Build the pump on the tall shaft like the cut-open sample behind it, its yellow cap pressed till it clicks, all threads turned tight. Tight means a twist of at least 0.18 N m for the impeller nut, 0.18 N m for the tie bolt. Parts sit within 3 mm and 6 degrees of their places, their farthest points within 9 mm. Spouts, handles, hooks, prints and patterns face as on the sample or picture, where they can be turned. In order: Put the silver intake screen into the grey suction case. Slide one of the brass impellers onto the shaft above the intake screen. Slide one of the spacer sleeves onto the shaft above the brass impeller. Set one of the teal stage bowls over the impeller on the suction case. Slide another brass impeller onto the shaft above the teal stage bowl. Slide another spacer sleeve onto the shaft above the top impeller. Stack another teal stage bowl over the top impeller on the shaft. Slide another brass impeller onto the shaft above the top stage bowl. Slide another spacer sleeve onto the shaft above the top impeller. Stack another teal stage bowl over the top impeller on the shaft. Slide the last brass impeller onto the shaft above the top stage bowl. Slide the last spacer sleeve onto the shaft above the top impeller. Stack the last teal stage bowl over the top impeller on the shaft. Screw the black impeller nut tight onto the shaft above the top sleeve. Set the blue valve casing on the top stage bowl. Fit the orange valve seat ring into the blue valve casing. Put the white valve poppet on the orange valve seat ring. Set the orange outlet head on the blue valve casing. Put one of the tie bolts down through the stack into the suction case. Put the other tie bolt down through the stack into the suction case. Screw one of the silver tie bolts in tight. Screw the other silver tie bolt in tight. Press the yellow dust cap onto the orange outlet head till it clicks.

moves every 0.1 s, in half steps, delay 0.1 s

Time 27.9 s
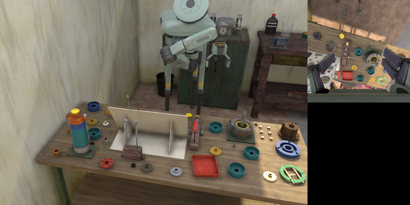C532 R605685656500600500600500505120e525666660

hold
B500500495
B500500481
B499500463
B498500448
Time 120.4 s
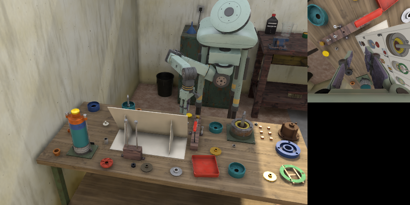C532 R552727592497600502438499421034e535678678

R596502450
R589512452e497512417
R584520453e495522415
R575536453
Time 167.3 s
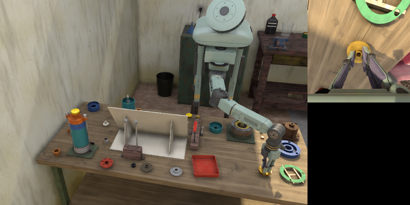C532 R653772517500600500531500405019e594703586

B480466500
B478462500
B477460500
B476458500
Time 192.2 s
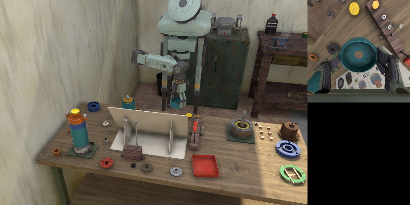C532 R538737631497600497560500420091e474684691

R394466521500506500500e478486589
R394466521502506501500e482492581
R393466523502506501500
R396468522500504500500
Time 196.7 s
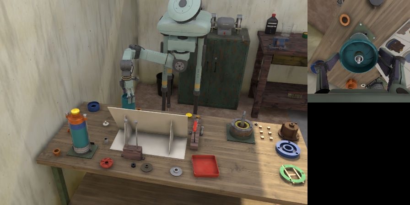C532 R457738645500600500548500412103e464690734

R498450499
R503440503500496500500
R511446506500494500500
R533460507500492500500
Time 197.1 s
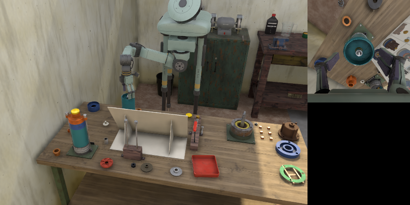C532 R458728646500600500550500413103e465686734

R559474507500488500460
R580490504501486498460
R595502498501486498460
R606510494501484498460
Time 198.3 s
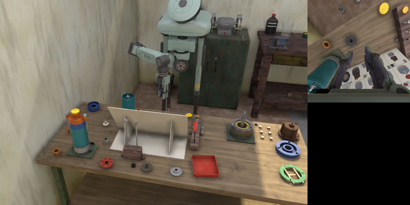C532 R519732644500600500578500437032e468680720

R607520490500480497500
R610522490500480497500e520510407
R610522490498480499500e526522397
R608522489498480499500e533516400
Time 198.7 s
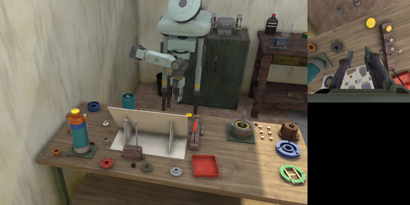C532 R543736642499600501586501450032e472679701

R610522490501480498500e548500402
R607520490501480498500
R607520490498480499500
R610522490498480499500
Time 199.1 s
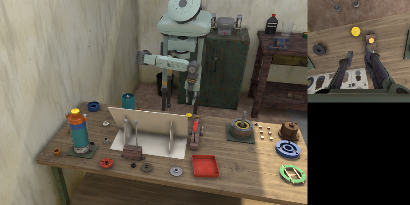C532 R567741641499600501593501463032e482680679

R610522490498480499500
R605520489500480497500
R607520490500480497500
R608522489498480499500
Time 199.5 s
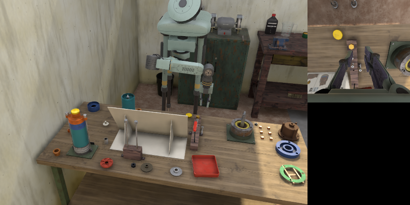C532 R591746639500600501598500478032e500680661

R608522489498482499500
R610520490498480499500
R607520487498480499500
R605522489498482499500
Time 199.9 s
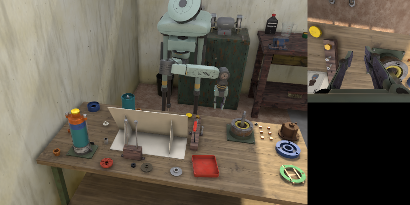C532 R615750637499600500600501493032e522682647

R605522489498482499500
R608522489498480499500
R605524489500482497500
R607526487500482497500
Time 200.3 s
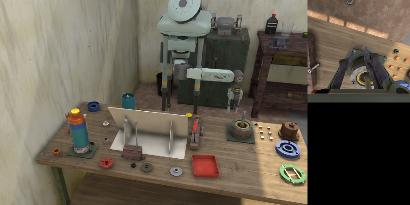C532 R641756635500600501600500509032e551689640

R607526487498482499500
R607530487498484499500
R601534485498486499500
R591540485498486499500
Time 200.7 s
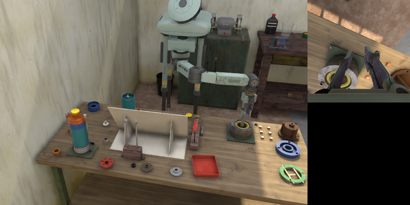C532 R661762634499600501598501520032e569693641

R582544485498486499500
R566544487498490499500
R547540490498494499500
R523524491497496497500
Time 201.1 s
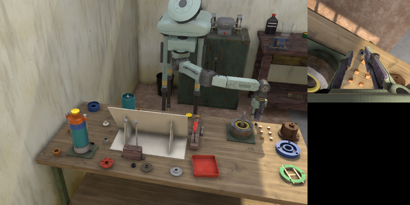C532 R679772632499600501596501529032e591703647

R506508492
hold
R498500499501500498500
hold
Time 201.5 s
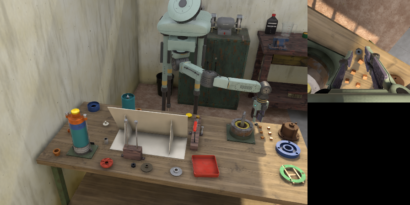C532 R680773631500600500596500529032e591703647

R500502500
R500516500
R500532500
R500534500
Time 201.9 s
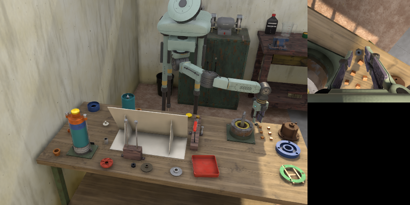C532 R680775631500600500596500530032e591704647

R500524500
R500512500
hold
hold
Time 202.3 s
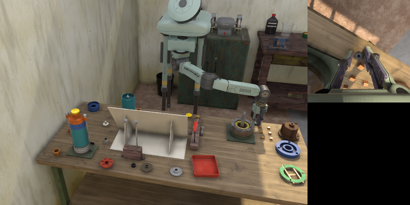C532 R680780631500600500596500530032e591707647

R500498500500502500475
hold
R500500500
hold
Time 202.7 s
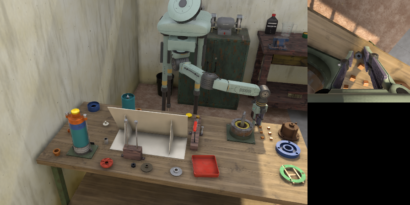C532 R680780631500600500596500529024e591707647

hold
hold
hold
hold
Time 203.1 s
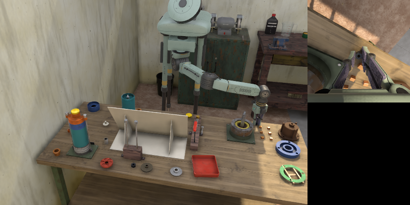C532 R680780631500600500596500529017e591707647

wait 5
R500502500
hold
hold
R494482501
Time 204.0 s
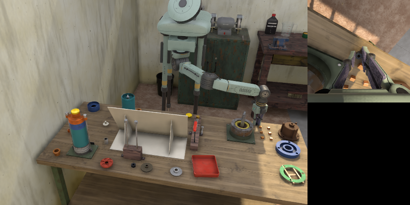C532 R680780631500600500596500529017e591707647

R486464501500504500500
R461448504500508500500
R434446505500508500500
R414448507500510500500
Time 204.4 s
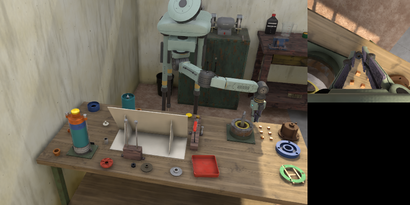C532 R674772632500600500597500525017e586703645

R404448509502512501500
R400452508502512501500e402454489
R397456508502512501500
R394462508502514501500
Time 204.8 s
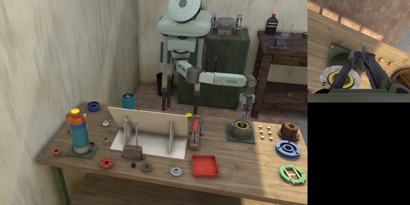C532 R653761633501600499599499517017e565693640

R391468509503516503500
R394470508503514503500
R391472509502514501500
R393474510502514501500
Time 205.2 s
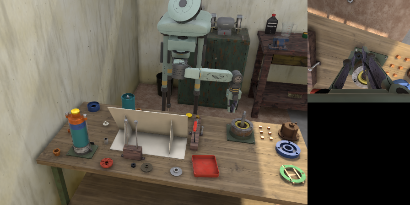C532 R627753635501600499600499505017e537685643

R391474509502516501500
R389474509502516501500
R391476509502514501500
R391476509502514501500
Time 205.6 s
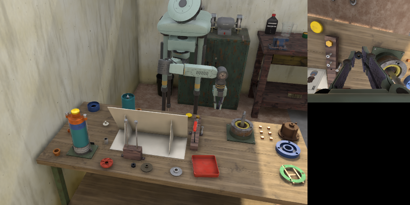C532 R606748636501600499600499495017e520682648

R394476508502516501500
R394476508500516503500
R391476509500516503500
R391478509502514501500
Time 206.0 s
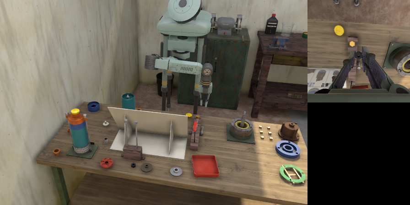C532 R583743638500600499599500484017e498680662

R391478509502514501500
R394476508502514501500e432500589
R396476507500516500500e444500589
R394476508502516501500
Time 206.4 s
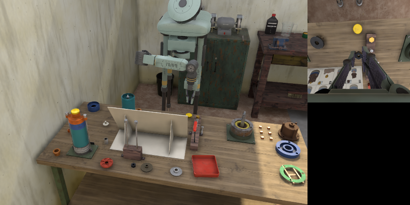C532 R559738639500600500596500473017e481680680

R394476508502514501500
R394478508502514501500
R391478509500516500500
R393476507499514502500
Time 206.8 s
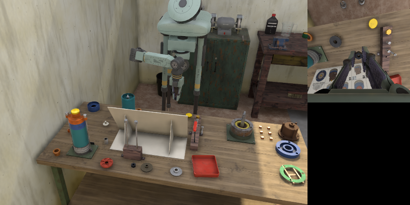C532 R536733641501600500592499462017e471683699

R393476507500514503500
R394478508502514501500e488502568
R391478509502516501500
R394478508500514503500
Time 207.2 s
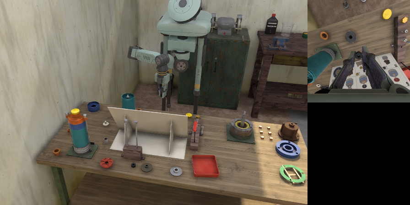C532 R512728642501600500588499452017e466685716

R397480508499514502500e505476556
R397482508499514502500e509468552
R397482508499514502500e505486538
R400488508500512500500e501502524
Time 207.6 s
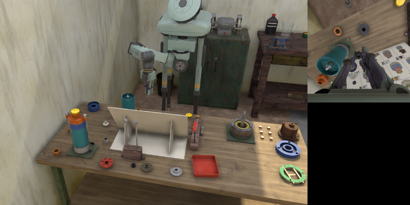C532 R487723644500600500581499442017e466682730

R403494508502512501500
R407498506500512503500
R414506507500510503500
R425514505500508500500
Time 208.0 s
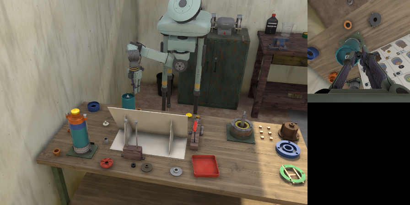C532 R468722645500600500576500436017e466683732

R439516504500506500500
R465512502
hold
hold
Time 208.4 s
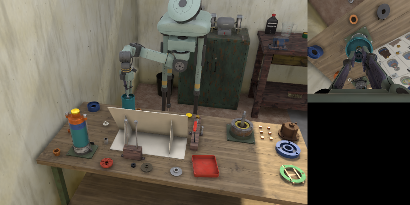C532 R457725646501600500574500433017e465686733

hold
hold
hold
R501508498
R501516498
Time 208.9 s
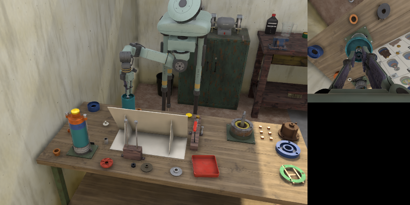C532 R458725646500600500574500433017e465686733

R500518500
R500518500
R500516500
R500514500
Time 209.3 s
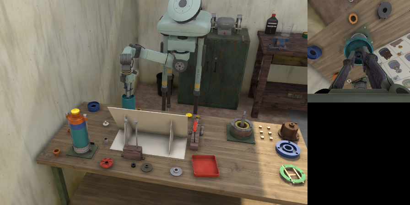C532 R458729646500600500574500433017e465688733

R500508500
hold
hold
R501502498500546500500
R501502498500592500500
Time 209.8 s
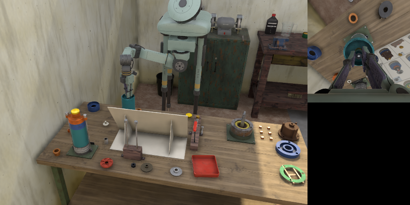C532 R458730646500600500574500433017e465688733

R501502496500608500500
R501502496500612500500
R500502497500608500500
R500502497500610500500e512466502
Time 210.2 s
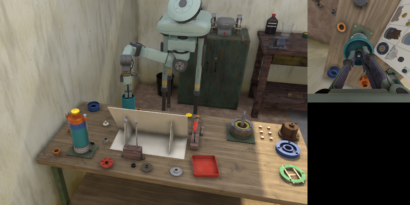C532 R458730645500600500508500400017e466684734

R498502496500612500500
R498502496500610500500
R498502496500612500500e501498496
R497502497500610500500
